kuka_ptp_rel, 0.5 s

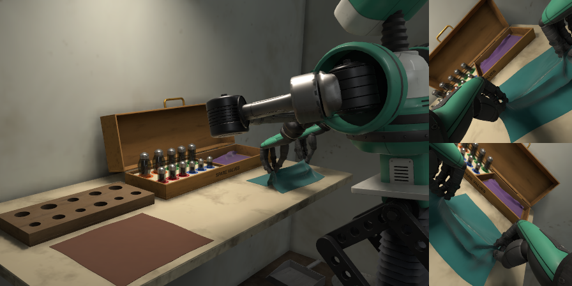R joints -32 109 14 135 40 -38 71, 423 -235 839, 1 1 -100, 97 23 1, 0, tips 16 33 124, 23 48 125, 3 48 126, -12 47 122, -28 49 110. L joints 82 23 -95 119 33 -89 94, 415 -46 839, 2 0 -100, -100 9 -2, 0, tips 16 -44 122, 26 -52 126, 4 -52 125, -12 -47 122, -27 -49 109. Torso joints 224. Base. Camera -335 1065 1209, 66 -72 -21, -73 -68 2

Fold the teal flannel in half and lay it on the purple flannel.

R: PTP_REL {A1 4.60, A2 -0.55, A3 -1.93, A4 0.84, A5 3.94, A6 -0.74, A7 -3.00}
L: PTP_REL {A1 0.79, A2 0.09, A3 1.56, A4 0.83, A5 1.55, A6 -1.27, A7 -0.68}
